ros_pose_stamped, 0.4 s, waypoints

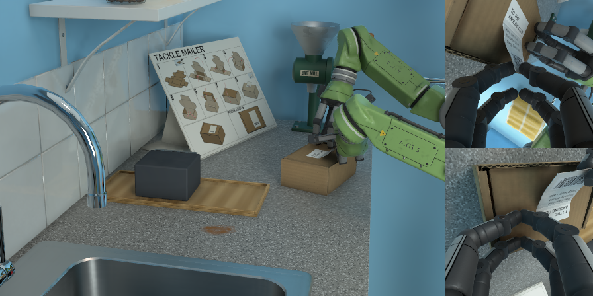R 462 -144 79, 12 39 -91, 13 91 40, 0, tips 19 -3 144, 18 7 147, -18 6 147, -18 -4 146. L 394 -64 103, 25 -85 -47, 31 -39 86, 2, tips 18 7 147, 18 -11 146, -18 -8 147, -18 8 147. Base. Camera 103 1333 532, 38 -88 -30, -92 -40 1
right_pose: {position: {x: 0.4624, y: -0.1436, z: 0.0792}, orientation: {x: 0.077, y: 0.975, z: 0.203, w: 0.048}}
right_gripper: {position: 0.0000}
right_thumb: {thumb_x: 0.0187, thumb_y: -0.0028, thumb_z: 0.1440}
right_index: {index_x: 0.0184, index_y: 0.0065, index_z: 0.1474}
right_middle: {middle_x: -0.0184, middle_y: 0.0064, middle_z: 0.1467}
right_ring: {ring_x: -0.0184, ring_y: -0.0036, ring_z: 0.1455}
left_pose: {position: {x: 0.3936, y: -0.0645, z: 0.1027}, orientation: {x: 0.834, y: 0.202, z: 0.023, w: 0.512}}
left_gripper: {position: 0.0019}
left_thumb: {thumb_x: 0.0183, thumb_y: 0.0072, thumb_z: 0.1468}
left_index: {index_x: 0.0184, index_y: -0.0107, index_z: 0.1465}
left_middle: {middle_x: -0.0184, middle_y: -0.0080, middle_z: 0.1470}
left_ring: {ring_x: -0.0184, ring_y: 0.0081, ring_z: 0.1470}
base: {forward: 0.0000, left: 0.0000, turn_left: 0.000}

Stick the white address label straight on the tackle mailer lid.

right_pose: {position: {x: 0.4625, y: -0.1430, z: 0.0770}, orientation: {x: 0.078, y: 0.975, z: 0.203, w: 0.048}}
right_thumb: {thumb_x: 0.0184, thumb_y: 0.0076, thumb_z: 0.1384}
right_index: {index_x: 0.0184, index_y: -0.0192, index_z: 0.1326}
right_middle: {middle_x: -0.0184, middle_y: -0.0182, middle_z: 0.1329}
right_ring: {ring_x: -0.0184, ring_y: 0.0177, ring_z: 0.1333}
left_pose: {position: {x: 0.3929, y: -0.0636, z: 0.0995}, orientation: {x: 0.834, y: 0.202, z: 0.023, w: 0.512}}
left_gripper: {position: 0.0000}
left_thumb: {thumb_x: 0.0183, thumb_y: 0.0018, thumb_z: 0.1453}
left_index: {index_x: 0.0184, index_y: -0.0045, index_z: 0.1450}
left_middle: {middle_x: -0.0184, middle_y: -0.0008, middle_z: 0.1447}
left_ring: {ring_x: -0.0184, ring_y: 0.0008, ring_z: 0.1447}
base: {forward: -0.0001, left: 0.0000, turn_left: 0.000}
